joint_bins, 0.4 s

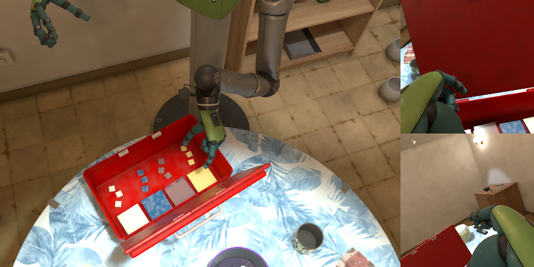R joints 46 38 -13 117 -106 58 -120, 540 -115 528, 10 93 -37, 96 1 30, 96, tips 15 -12 123, 21 106 124, 4 106 125, -13 107 122, -28 104 102. L joints 17 15 -14 123 -18 -101 89, 546 259 227, 54 -18 -82, -32 -95 -1, 53, tips 15 -1 125, 15 -93 125, 6 -44 74, -10 -40 66, -21 -39 60. Camera 1008 498 1310, -43 -21 -88, -51 86 4

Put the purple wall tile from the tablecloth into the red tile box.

128 128 128 128 128 128 128 255 128 128 128 128 128 128 128 128 128 128 128 128 128 128 128 101 133 139 172 118 122 139 139 128 128 128 128 128 128 128 128 128 128 128 128 128 128 128
